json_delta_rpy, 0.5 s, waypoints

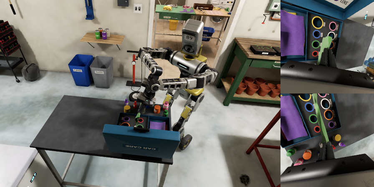R 540 -10 229, 35 -15 -92, 55 -76 34, 2. L 665 82 228, 36 -15 -92, 55 -76 34, 2. Base. Camera 1215 630 1040, -53 -54 -65, -73 68 4

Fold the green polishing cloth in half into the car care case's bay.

{"right": {"position": {"x": -2.0, "y": -0.1, "z": 1.9}, "rotation": {"roll": 0.0, "pitch": -0.2, "yaw": 0.1}, "grip": 0.00}, "left": {"position": {"x": -2.5, "y": -0.1, "z": 2.2}, "rotation": {"roll": 0.0, "pitch": -0.2, "yaw": 0.0}, "grip": 0.05}, "base": {"forward": 1.8, "left": 0.0, "turn_left": 0.0}}
